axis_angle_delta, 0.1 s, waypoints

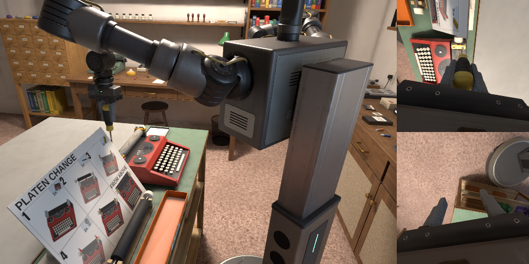R 482 -355 1045, 0 0 -100, -94 35 0, 70. L 484 402 1079, 0 1 -100, 85 53 0, 29. Base. Camera -442 701 1472, 71 -55 -44, -61 -80 2

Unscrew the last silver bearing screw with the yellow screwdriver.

right position: 0.1 0.0 0.0; rotation: 0.89 0.34 0.31 0.3
left position: 0.0 0.0 -0.4; rotation: 0.22 0.21 0.95 0.8; gripper: 0.0
base: 0.0 0.0 0.1
